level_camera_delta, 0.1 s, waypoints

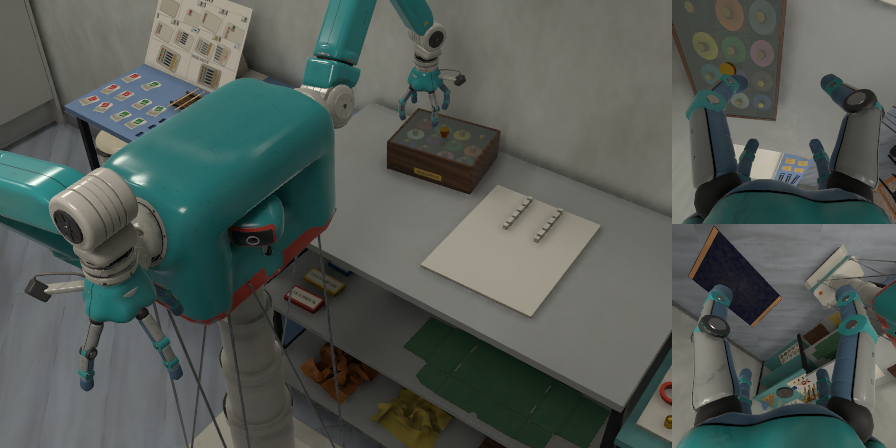R -271 735 646, 0 100 0, 60 0 80, 126, tips 0 -73 123, 72 0 123, 0 72 123, -72 0 123. L 188 1081 1700, 1 100 2, 35 2 -94, 100, tips 0 57 124, 56 0 123, 0 -56 123, -57 0 123. Base. Camera 2109, -2 65 76, 100 3 0

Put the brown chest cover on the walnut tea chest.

done
